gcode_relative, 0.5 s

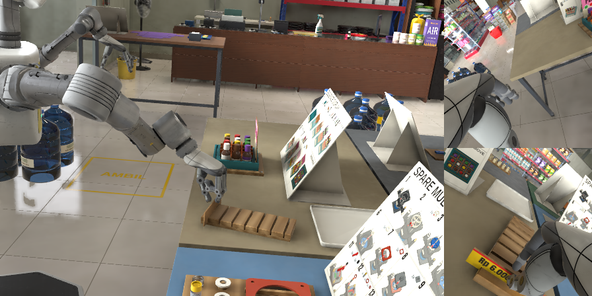R 574 -454 62, 9 -7 -99, 79 -60 12, 1, tips 16 37 134, 17 63 136, 7 47 80, -10 44 71. L 453 499 247, 0 0 -100, -100 0 0, 104, tips 9 10 133, 25 -112 135, 7 -113 135, -11 -113 131. Base. Camera 98 -1680 655, 35 88 -32, 93 -35 7

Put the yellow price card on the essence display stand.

T1 G91 G1 X0.3 Y0.1 Z-7.7 A0.0 B0.0 C0.0 S0.0
T1 M100 (thumb) -0.3 5.3 -1.9
T1 M100 (index) 1.1 -7.7 -2.2
